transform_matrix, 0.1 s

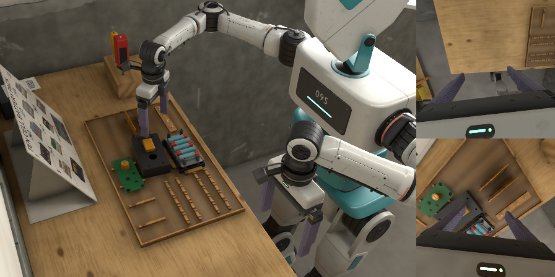R 448 -394 84, 0 1 -100, -81 -59 0, 118. L 441 251 261, 0 0 -100, 0 -100 0, 128. Base. Camera 975 753 1154, -40 -62 -67, -86 50 5
right matrix: 0.590 -0.808 -0.001 0.448 -0.808 -0.590 0.006 -0.394 -0.006 -0.003 -1.000 0.084; gripper: 0.118
left matrix: 1.000 0.001 0.001 0.441 0.001 -1.000 0.000 0.251 0.001 0.000 -1.000 0.261; gripper: 0.128
base: 0.000 0.000 0.000

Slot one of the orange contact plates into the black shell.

right matrix: 0.838 -0.546 0.003 0.472 -0.546 -0.838 0.001 -0.427 0.002 -0.002 -1.000 0.079
left matrix: 1.000 0.001 0.000 0.441 0.001 -1.000 0.000 0.251 0.000 0.000 -1.000 0.261
